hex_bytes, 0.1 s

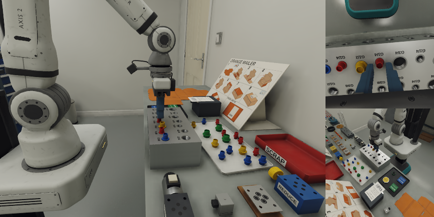R -7 201 509, -1 100 0, -12 0 99, 22. Base. Camera 1114, 0 34 94, 100 -1 0

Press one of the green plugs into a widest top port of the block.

6F48167EF800800800B1F800800800
